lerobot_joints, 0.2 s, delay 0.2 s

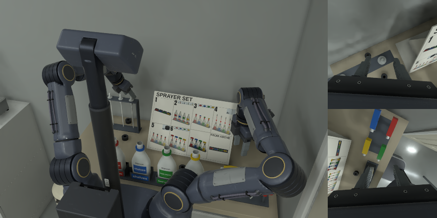R joints -71 -34 -58 109 -47 97 79, 299 -378 1138, 0 0 -100, -89 -46 0, 52. L joints -1 34 3 78 -9 43 -27, 636 184 1088, 43 -25 -87, -50 -86 0, 54. Torso joints 571. Base. Camera -577 -304 1891, 80 20 -57, 24 -97 -1
{"right_j1.pos": -71.4, "right_j2.pos": -34.0, "right_j3.pos": -58.0, "right_j4.pos": 108.6, "right_j5.pos": -47.5, "right_j6.pos": 96.7, "right_j7.pos": 79.0, "right_grip.pos": 47, "left_j1.pos": -0.6, "left_j2.pos": 34.0, "left_j3.pos": 2.5, "left_j4.pos": 78.0, "left_j5.pos": -8.7, "left_j6.pos": 42.8, "left_j7.pos": -27.4, "left_grip.pos": 49, "t1.pos": 571.1, "forward.pos": 0.0, "left.pos": 0.0, "turn_left.pos": 0.0}

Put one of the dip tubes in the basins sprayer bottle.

{"right_j1.pos": -71.4, "right_j2.pos": -34.0, "right_j3.pos": -58.0, "right_j4.pos": 108.6, "right_j5.pos": -47.5, "right_j6.pos": 96.8, "right_j7.pos": 79.0, "right_grip.pos": 47, "left_j1.pos": -0.5, "left_j2.pos": 35.7, "left_j3.pos": 2.4, "left_j4.pos": 77.6, "left_j5.pos": -8.8, "left_j6.pos": 41.3, "left_j7.pos": -27.3, "left_grip.pos": 49, "t1.pos": 571.2, "forward.pos": 0.1, "left.pos": 0.1, "turn_left.pos": 0.0}
